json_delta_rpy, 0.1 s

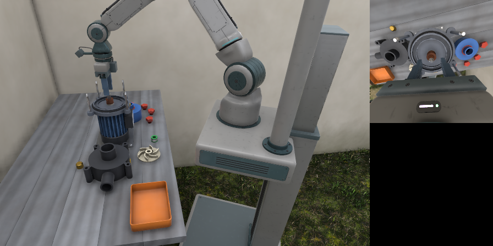R 584 40 1001, 0 0 -100, 33 -94 0, 47. Base. Camera 32 814 1401, 24 -82 -52, -96 -29 2

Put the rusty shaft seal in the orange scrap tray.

{"arm": {"position": {"x": 0.3, "y": -0.1, "z": -10.3}}}
